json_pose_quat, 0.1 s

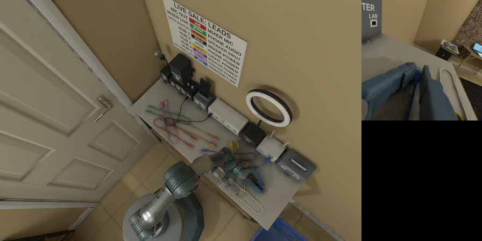R 427 -439 869, -26 -91 -33, -97 23 11, 14. Base. Camera 255 -255 2046, 27 28 -92, 45 -88 -14
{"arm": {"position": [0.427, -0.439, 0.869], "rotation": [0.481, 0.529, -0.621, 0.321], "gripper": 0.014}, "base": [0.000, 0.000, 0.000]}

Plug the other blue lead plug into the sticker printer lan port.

{"arm": {"position": [0.424, -0.438, 0.868], "rotation": [0.481, 0.533, -0.621, 0.314], "gripper": 0.000}}
